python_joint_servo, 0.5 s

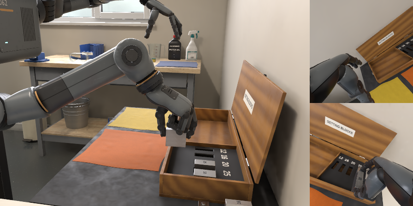R joints 22 13 -9 98 11 -81 33, 639 -205 115, 0 21 -98, 98 -20 -5, 27, tips 15 16 123, 26 75 125, 6 45 63, -14 43 56. L joints 75 90 -63 128 72 -69 63, 564 223 337, 0 0 -100, -100 0 0, 96, tips 17 13 122, 29 -106 123, 6 -107 125, -18 -107 121. Torso joints 708. Base. Camera 652 -824 368, -10 96 -27, 99 11 1
right.servo_j([0.386, 0.233, -0.155, 1.715, 0.185, -1.420, 0.578])
right.gripper.move(0.027)
right.move_thumb(0.015, 0.016, 0.123)
right.move_index(0.026, 0.075, 0.125)
right.move_middle(0.006, 0.045, 0.063)
right.move_ring(-0.014, 0.043, 0.056)
left.servo_j([1.301, 1.565, -1.092, 2.242, 1.249, -1.209, 1.097])
left.gripper.move(0.096)
left.move_thumb(0.017, 0.013, 0.122)
left.move_index(0.029, -0.106, 0.123)
left.move_middle(0.006, -0.107, 0.125)
left.move_ring(-0.018, -0.107, 0.121)
torso.move(0.708)
base.move(0.000, 0.000, 0.000)

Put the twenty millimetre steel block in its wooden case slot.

right.servo_j([0.585, 0.231, -0.264, 1.344, 0.174, -1.226, 0.711])
right.gripper.move(0.012)
right.move_thumb(0.021, 0.044, 0.117)
right.move_index(0.024, 0.047, 0.117)
right.move_middle(0.006, 0.044, 0.064)
right.move_ring(-0.013, 0.043, 0.056)
left.servo_j([1.301, 1.569, -1.091, 2.246, 1.252, -1.209, 1.098])
